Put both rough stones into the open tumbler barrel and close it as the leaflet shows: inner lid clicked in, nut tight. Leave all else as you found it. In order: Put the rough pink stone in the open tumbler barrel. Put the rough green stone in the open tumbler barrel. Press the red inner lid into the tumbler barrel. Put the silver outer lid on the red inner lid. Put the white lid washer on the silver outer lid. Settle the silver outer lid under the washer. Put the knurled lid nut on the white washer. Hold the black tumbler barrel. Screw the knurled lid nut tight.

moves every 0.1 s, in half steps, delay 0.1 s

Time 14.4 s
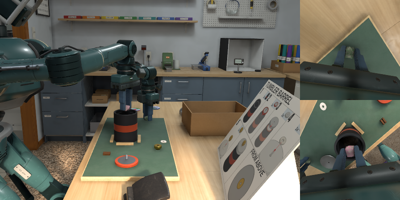C513 R480568494500600500445500416023e447522427 L499598555500600500560500420024e438528598

R500566498
R500564500
R500554500
R500540500
R500520500
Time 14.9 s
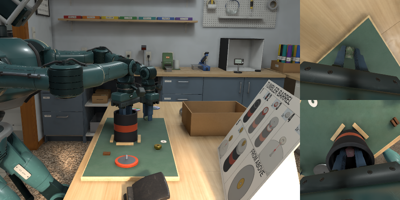C513 R480585494500600500445500416023e447531427 L499598555500600500560500420024e438528598

hold
R500500500
hold
R500500500500500500510
R500500500500500500504
R500496500 L500496500
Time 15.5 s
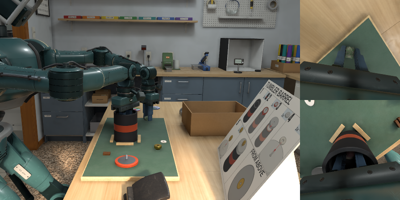C513 R480587494500600500445500416026e447531427 L499598555500600500560500420024e438528598

R500474500 L499476494
R500446500 L495452485e501468496
R500416500 L486436460500504500500e505460487
R501402496500498500500 L479434436502508500500
R503412476500490500500 L475436421500508500500
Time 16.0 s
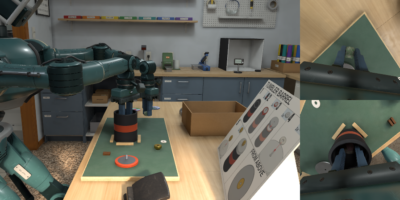C513 R480577494500600500445500416027e447526427 L498590551500600500559500419024e439523597

R505438452500482500495 L473440420500506500500
R509468422500476500500 L473440418500506500500
R509494404500470502500 L474444416500508500500
R511518398500468502500 L473450412500508502500e512472445
R509536404500468500500 L471458409500508502500e512472439
